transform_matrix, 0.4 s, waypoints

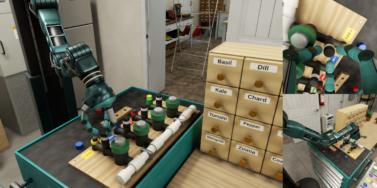R 659 -64 98, 0 0 -100, -98 -19 0, 32, tips 0 -26 152, 21 12 152, -20 11 151. Base. Camera 1226 -329 504, -73 54 -42, 61 79 -4
matrix: 0.186 -0.982 0.003 0.659 -0.982 -0.186 -0.003 -0.064 0.003 -0.002 -1.000 0.098; gripper: 0.032; thumb: 0.000 -0.026 0.152; index: 0.021 0.012 0.152; middle: -0.020 0.011 0.151
base: 0.000 0.000 0.000

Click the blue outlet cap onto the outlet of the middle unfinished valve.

matrix: 0.454 -0.891 -0.005 0.628 -0.891 -0.454 0.001 -0.080 -0.003 0.004 -1.000 0.119; gripper: 0.042; thumb: 0.000 -0.029 0.153; index: 0.025 0.014 0.152; middle: -0.026 0.014 0.152
